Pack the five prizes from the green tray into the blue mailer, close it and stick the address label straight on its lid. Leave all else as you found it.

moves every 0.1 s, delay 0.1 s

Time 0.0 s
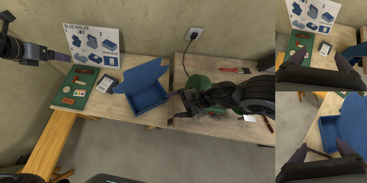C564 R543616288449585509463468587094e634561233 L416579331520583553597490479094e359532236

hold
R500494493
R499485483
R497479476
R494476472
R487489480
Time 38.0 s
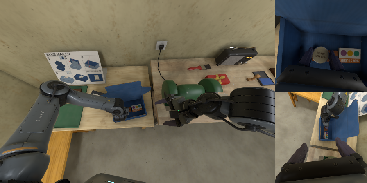C564 R529616279449585509463468587094e631560239 L472700305497591541600500508059e412594295

hold
hold
L500497500
L500481500
L499464500
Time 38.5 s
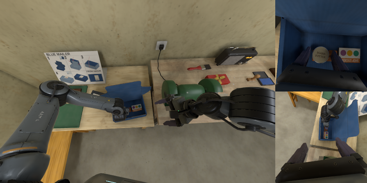C564 R529616279449585509463468587094e631560239 L472698305497591541600500508069e412594295

L493455498500498500500
L484456495500495500504e494470506
L466469489500489501500e492466506
L449485484500483501507e484473499
L440495482500480500500e469483490
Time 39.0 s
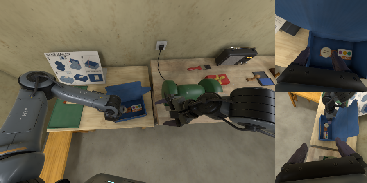C564 R529616279448585509463468587094e631560239 L458678300491591541597500523076e404578297

L438499485500480500503e460490482
L438501492500480501500
L438501500500479501503
L439501509500479501500
L440501515500480500500
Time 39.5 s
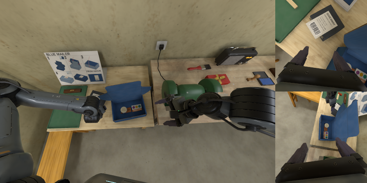C564 R529616279448585509463468587094e631560239 L423677298475591534580500559082e379573281

L442501519500481500500
L442501521500481500500
L443501521500481500500
L442501520500481501503
L442501520501480500500
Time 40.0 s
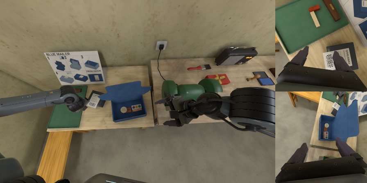C564 R529616279448585509463468587094e631560239 L393678308465591523556500583082e365571266

L443502520501480500500
L443503519500481501500e500499499
L444505520500482500500e503500504
L445511520500483500500e506502510
L447517518500484501500
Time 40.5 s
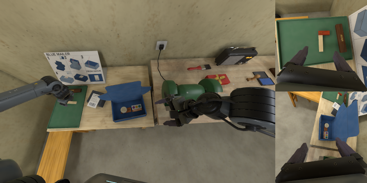C564 R529616279449585509463468587094e631560239 L358681321459591508519500598085e364571264

L457520516501488501500
L467519513501491500500
L481512507500495500500
hold
hold
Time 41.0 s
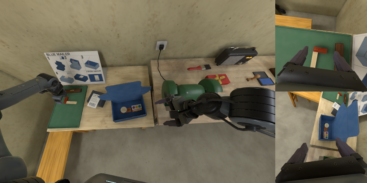C564 R529616279449585509463468587094e631560239 L343689326458591502504500600085e369576270

hold
L497511500
L494522500
L494525500
L494522500
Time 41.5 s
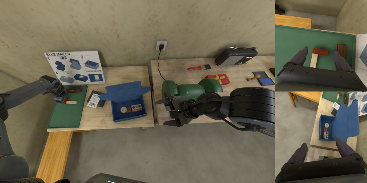C564 R529616279449585509463468587094e631560239 L341697326458591502504500600085e372581273

L495516500
L498511500500501500460
L500506500
hold
hold
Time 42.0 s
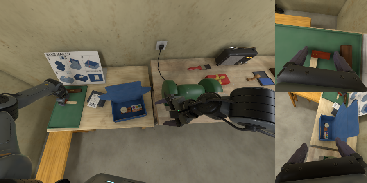C564 R529616279449585509463468587094e631560239 L340702326457590502505500600085e374585274

hold
hold
hold
hold
L500497500
L502482500500502500500
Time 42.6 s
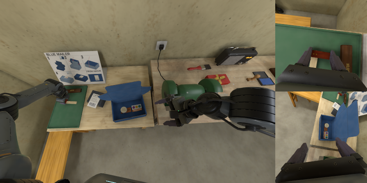C564 R529616279449585509463468587094e631560239 L340702326458591502505500600059e374585274

L506466499500506500500
L516457495500514500500
L529457491500523500500
L540465487500528500500
L548475485499529500500
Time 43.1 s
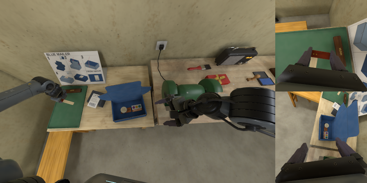C564 R529616279448585509463468587094e631560239 L350682323459590514532499595059e362572262

L554486484499529500500
L557494483500529500500
L558499480500529500500
L559500480500529499500
L560500480499528499500
